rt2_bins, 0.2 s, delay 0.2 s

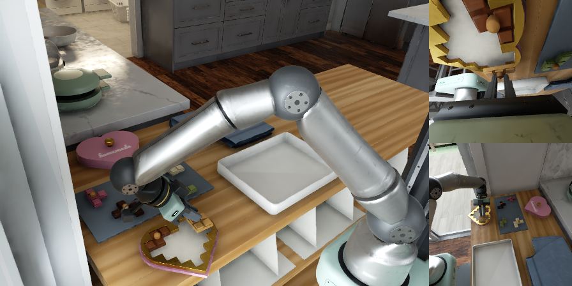R 329 -342 62, -66 15 -74, -24 -97 1, 14. Base. Camera 741 166 695, -57 -62 -54, -76 64 6

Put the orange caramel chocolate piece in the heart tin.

0 128 128 124 126 128 130 255 128 128 128
